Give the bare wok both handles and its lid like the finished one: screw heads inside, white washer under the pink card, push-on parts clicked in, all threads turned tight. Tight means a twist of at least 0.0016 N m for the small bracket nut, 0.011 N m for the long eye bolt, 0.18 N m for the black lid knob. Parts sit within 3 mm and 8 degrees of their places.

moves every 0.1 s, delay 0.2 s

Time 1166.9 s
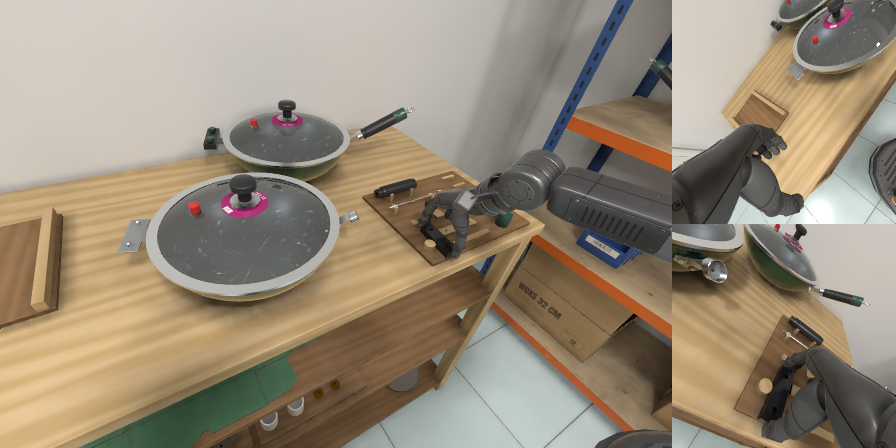C540 R561611376500600500458500591084t515500625i524600626m506598625r490540562l479540555e620555293 L401567281504597474514474405066t515494624i521412626m504413625r488412622l473413610e368556214 E470533

Rt499514501r500501497l500501498
R499497499
R499494499
R500488499r500501499l500501499
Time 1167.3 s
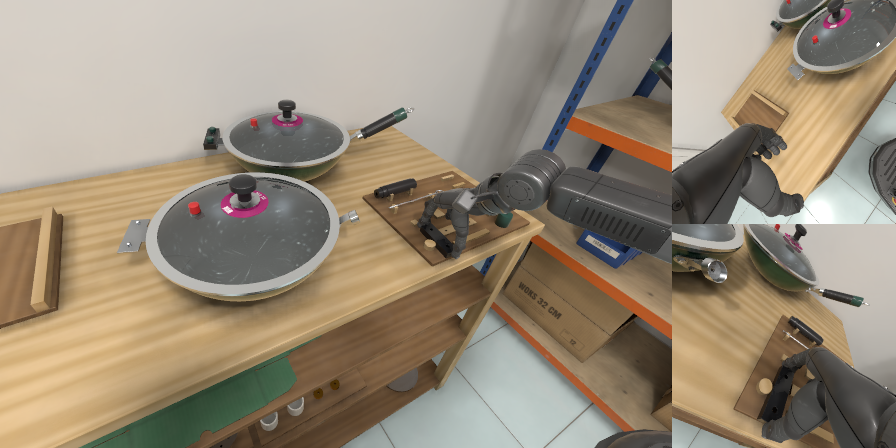C540 R561611376500600500458500591084t515500625i524601626m506598625r490540558l479540553e620555293 L401567281504597474514474405066t515494624i521412626m504413625r488412622l473413610e368556214 E470533

R500481499
R499472499
R499463499r499501499
R495456498
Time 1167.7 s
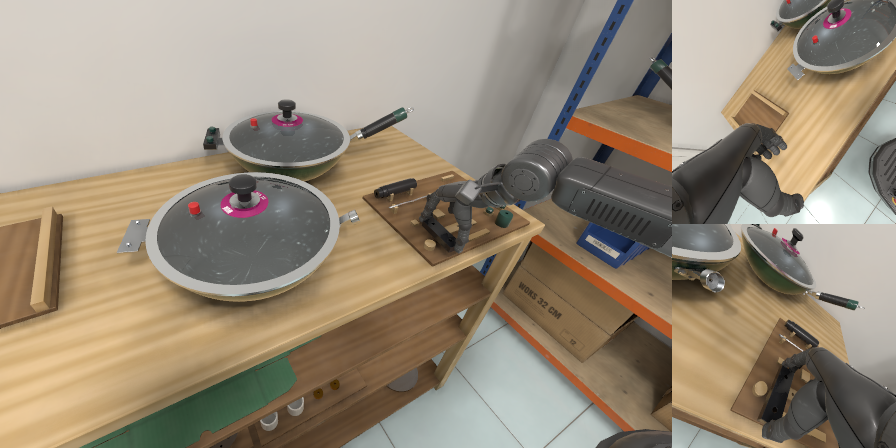C540 R561604376500600500459500591084t515500625i524600626m506598625r490541557l478542551e620555292 L401567281504596474514474405066t515494624i521412626m504413625r488412622l473413610e368556214 E470533

R488453496
R478456493
R469461490500501500500
R464465489
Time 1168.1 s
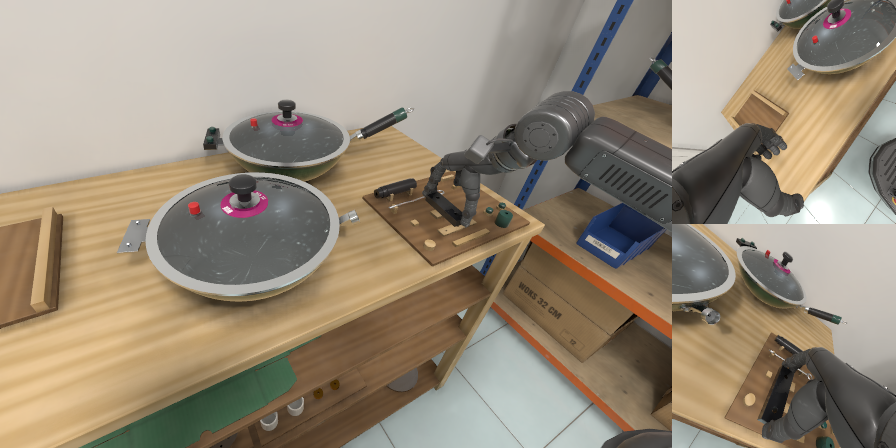C540 R558588375500600500459500591084t515500625i524600626m506598625r490542556l478542551e619555294 L401567281504597474514474405066t515494624i521412626m504413625r488412622l473413610e368556214 E470533

R460467489500501500500e477506531
R458471489500502500500
R455476488
R453482488499501500500
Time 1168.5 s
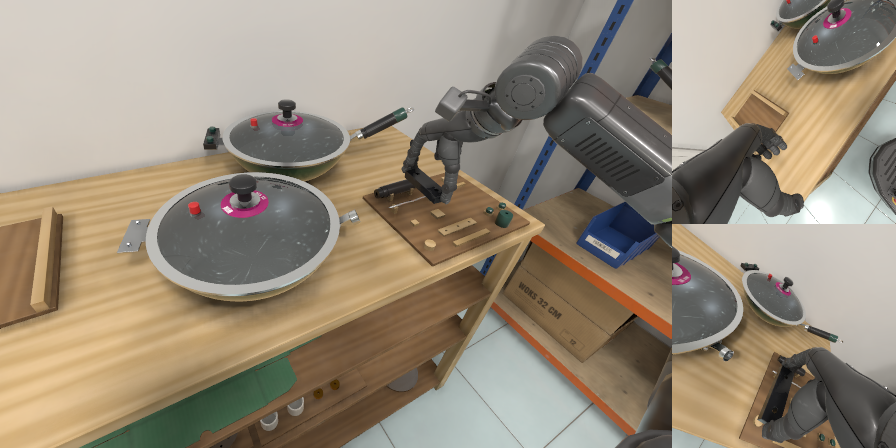C540 R543574371500600500460500592084t515500625i524600626m506598625r490542556l478542551e612559305 L401567281504596474514474405066t515494624i521412626m504413625r488412622l473413610e368556214 E470533

R452487488499502500500
R451490488500502500500
R450491488501502500500
R451491489500502500500
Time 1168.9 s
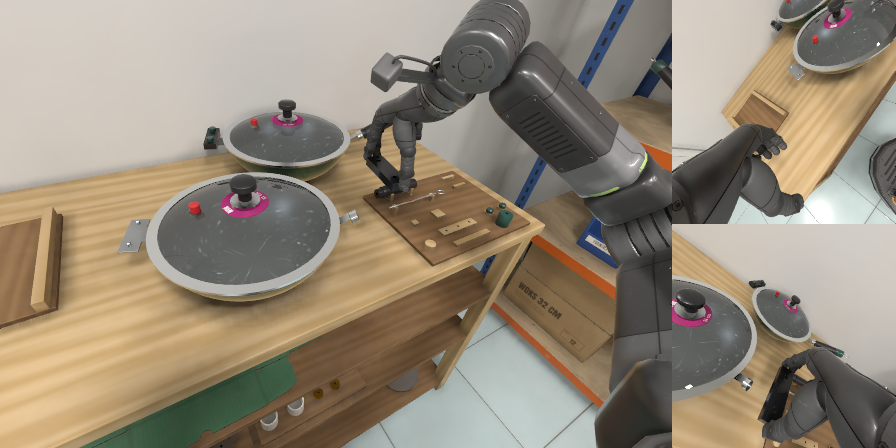C540 R523568367500600499463501593084t515500625i524600626m506598625r490542556l478542551e598559319 L401567281504596474514474405066t515494624i521412626m504413625r488412622l473413610e369556214 E470533

R451492488500502500500e456491520
R451492489500502500500
R451493489500502500500e458484513
R451495490500502500500e458483510
